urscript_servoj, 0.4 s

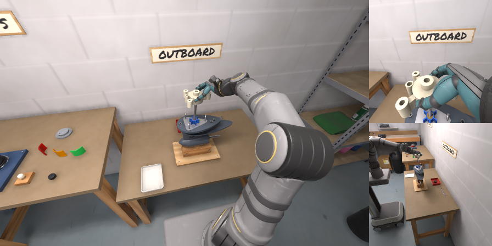R joints 57 15 41 94 47 43 -15, 566 -30 441, 18 71 -68, 97 -26 0, 61, tips 13 4 105, 18 77 105, 3 79 105. Torso joints 541. Base. Head -12 44. Camera 20 141 817, 70 -15 -69, -21 -98 0
servoj([0.9919, 0.2576, 0.7200, 1.6394, 0.8168, 0.7527, -0.2556])
rq_move(62)
set_thumb([0.013, 0.004, 0.105])
set_index([0.018, 0.077, 0.105])
set_middle([0.003, 0.079, 0.105])
set_torso([0.541])
set_base([0.000, 0.000, 0.0000])
set_head([-0.2083, 0.7680])

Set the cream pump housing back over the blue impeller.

servoj([1.0063, 0.2861, 0.7324, 1.7061, 0.8666, 0.6952, -0.3508])
rq_move(109)
set_thumb([0.015, 0.034, 0.100])
set_index([0.017, 0.058, 0.105])
set_middle([0.003, 0.069, 0.105])
set_head([-0.2070, 0.7675])
